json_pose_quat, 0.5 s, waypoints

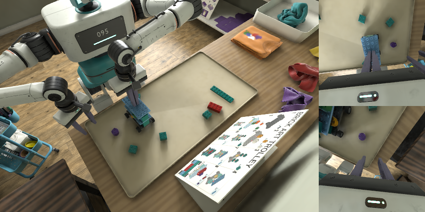R 340 -236 94, 0 0 -100, 43 -90 0, 48. L 388 -24 152, 0 0 -100, 8 -100 0, 3. Base. Camera 804 -149 761, -47 27 -84, 56 83 -5
{"right": {"position": [0.340, -0.236, 0.094], "rotation": [0.001, -0.976, -0.219, 0.000], "gripper": 0.048}, "left": {"position": [0.388, -0.024, 0.152], "rotation": [0.001, 0.999, 0.038, 0.000], "gripper": 0.003}, "base": [0.000, 0.000, 0.000]}

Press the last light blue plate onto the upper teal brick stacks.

{"right": {"position": [0.341, -0.236, 0.094]}, "left": {"position": [0.388, -0.024, 0.151], "gripper": 0.080}}
